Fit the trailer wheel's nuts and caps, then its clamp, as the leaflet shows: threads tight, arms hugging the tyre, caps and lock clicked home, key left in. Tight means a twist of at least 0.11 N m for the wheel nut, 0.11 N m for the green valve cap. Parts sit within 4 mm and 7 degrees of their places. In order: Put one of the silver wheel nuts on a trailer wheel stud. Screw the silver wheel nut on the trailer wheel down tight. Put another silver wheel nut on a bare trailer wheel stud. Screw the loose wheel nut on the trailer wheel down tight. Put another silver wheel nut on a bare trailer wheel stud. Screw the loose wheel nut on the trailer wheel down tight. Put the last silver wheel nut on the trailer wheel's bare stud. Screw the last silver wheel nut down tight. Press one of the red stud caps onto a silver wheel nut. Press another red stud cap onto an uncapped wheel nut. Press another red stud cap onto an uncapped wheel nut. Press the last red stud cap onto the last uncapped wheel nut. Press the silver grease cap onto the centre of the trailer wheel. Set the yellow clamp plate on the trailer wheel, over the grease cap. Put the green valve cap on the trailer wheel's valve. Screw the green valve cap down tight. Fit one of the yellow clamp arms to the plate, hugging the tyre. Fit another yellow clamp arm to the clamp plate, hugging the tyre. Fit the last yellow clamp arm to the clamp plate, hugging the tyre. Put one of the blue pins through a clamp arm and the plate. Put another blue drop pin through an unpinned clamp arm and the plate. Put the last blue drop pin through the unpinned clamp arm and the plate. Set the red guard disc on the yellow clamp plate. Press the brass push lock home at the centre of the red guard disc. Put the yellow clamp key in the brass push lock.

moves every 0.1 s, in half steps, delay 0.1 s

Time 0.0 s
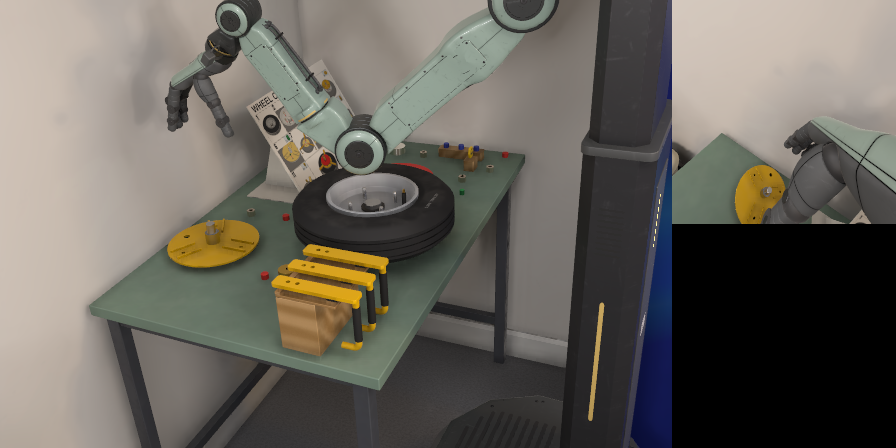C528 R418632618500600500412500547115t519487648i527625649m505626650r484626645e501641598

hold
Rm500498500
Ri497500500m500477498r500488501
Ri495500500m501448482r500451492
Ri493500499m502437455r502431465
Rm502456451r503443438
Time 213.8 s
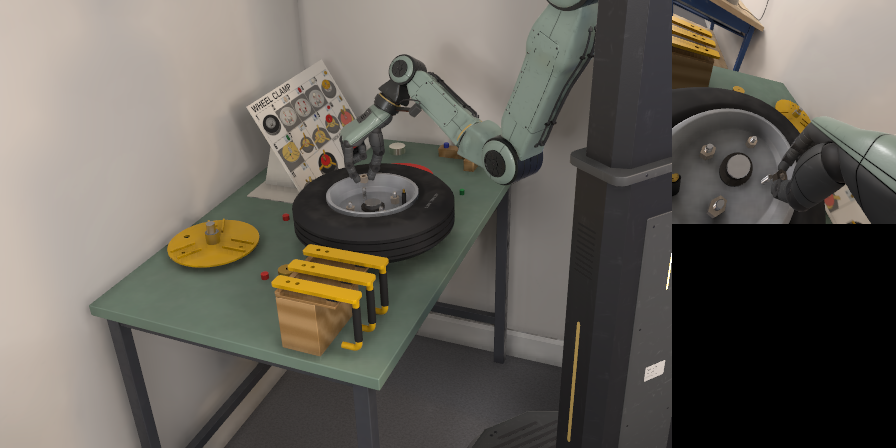C528 R500687664500600500402500482004t520540648i521573650m508554576r486552568e577658608

R499506492
R498506490
R501506491
R499506494
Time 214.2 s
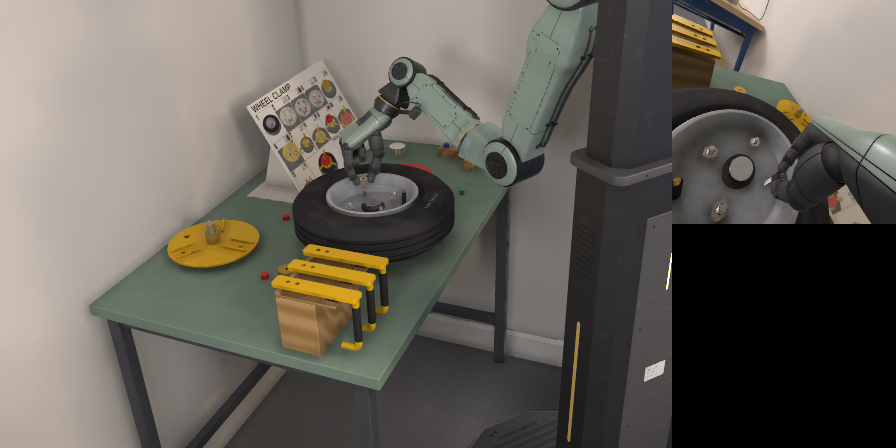C528 R500688662500600500402500482004t520540648i521573650m508554576r486552568e577658607

R498506496
R500506500
hold
R500504500
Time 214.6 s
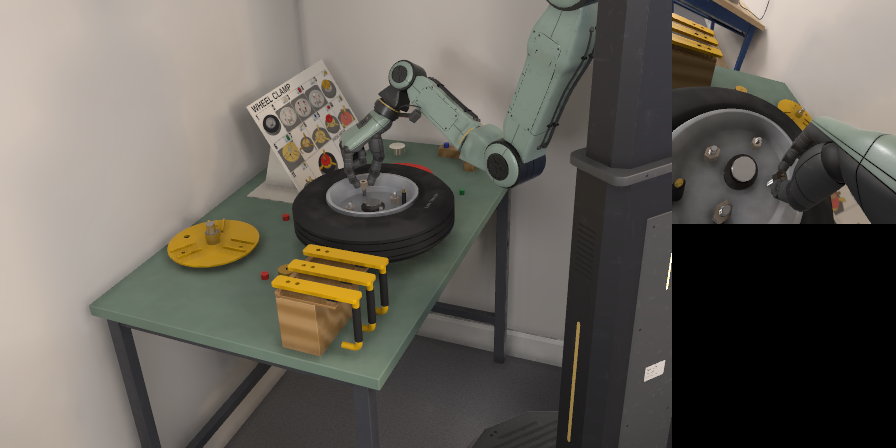C528 R500690662500600500402500482004t520540648i521573650m508554576r486552568e578659606

R500504500
R500506500
R500506500
R502508499
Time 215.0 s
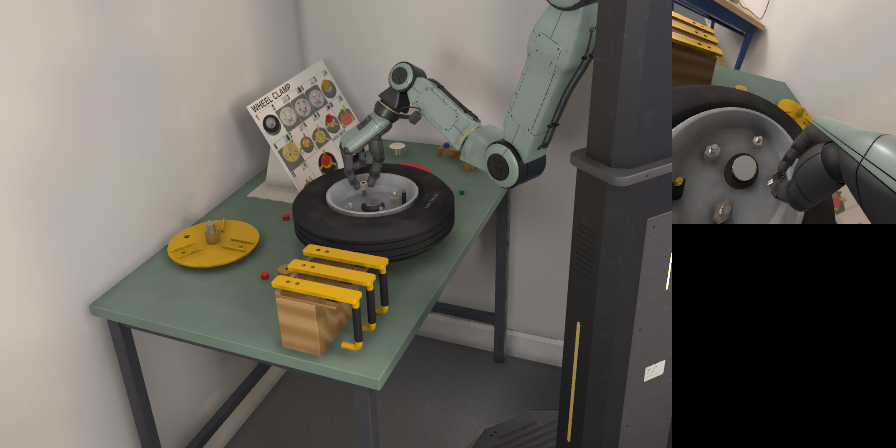C528 R500691662500600500402500482004t520540648i521573650m508554576r486552568e578659606

R500508500
R500510500
R500510500
R500510500
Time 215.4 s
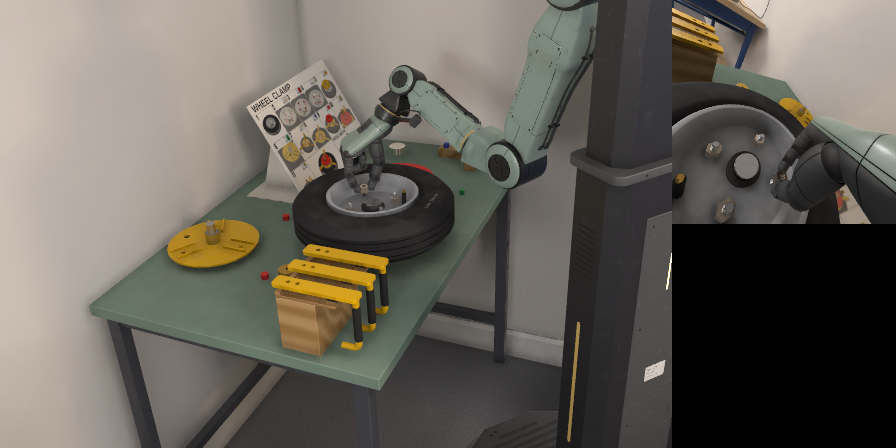C528 R500693662500600500402500482004t520540648i521573650m508554576r486552568e578659606

R500510500t503511497
R500510500
R500508500
hold
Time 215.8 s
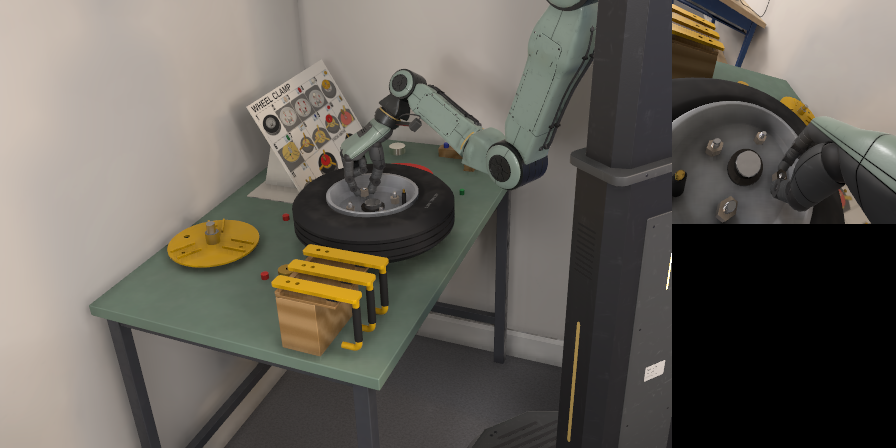C528 R500695662500600500402500482004t521540649i522573650m508554576r486552568e578659605

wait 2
Rt501508498i501492498m500500501r500500501
Rt500498500i500502500m500500502r500499502
Rt499495500i501505500m500500503r500499503
Rt495497500i505503500m500500503
Rt490501500i510500500m500500503r500500502
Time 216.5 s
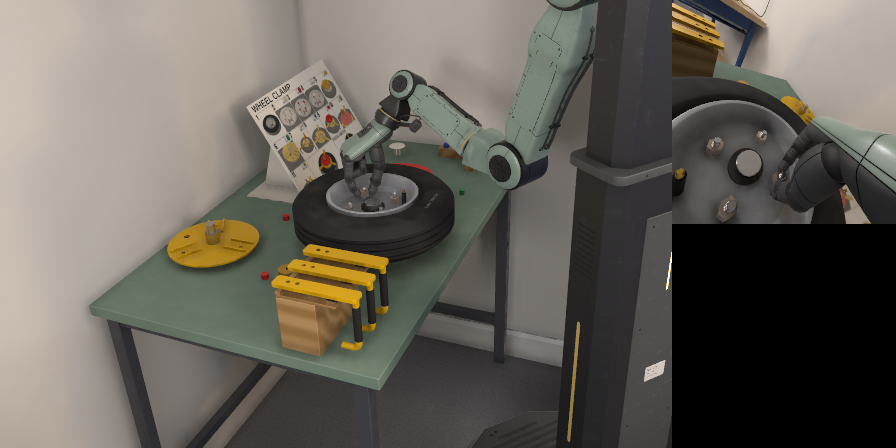C528 R500696662500600500402500482008t520537649i522575650m508554578r487551570e578659605

Rt486506500i512495500r500500502
Rt489507500i510493500m500500502
Rt497508499i504492499r500500502
Rt505510499i497490498m500500502
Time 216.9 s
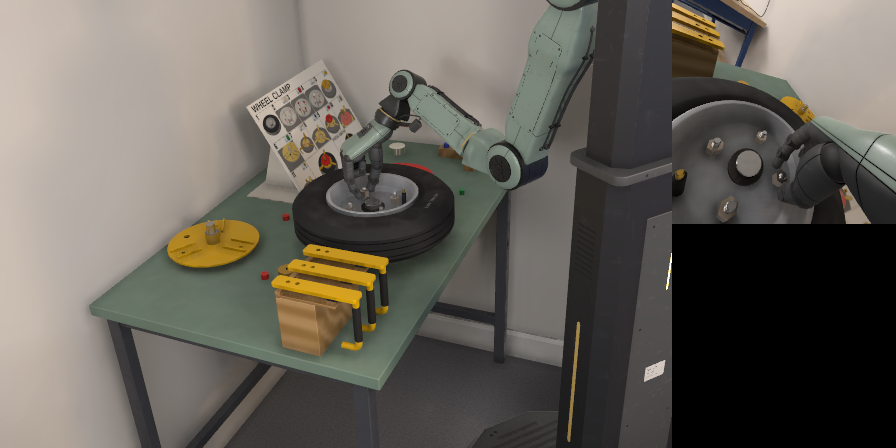C528 R500696662500600500402500482002t505542649i536571650m508554581r486551572e578659605

Rt509511499i494489497
Rt511508500i495493498
Rt510507499
R499502498t511507499i496494498r500499501
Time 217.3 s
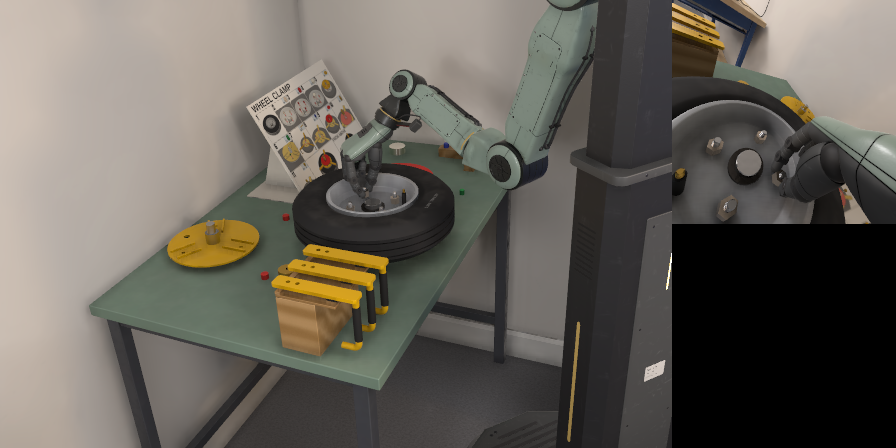C528 R500695662500600500402500482000t508544649i533566650m508554583r486551573e578659605

Rt510508498i495494497m500500501
Rt511508497i494494497
Rt512509497i495493497
Rt512510496i495492496
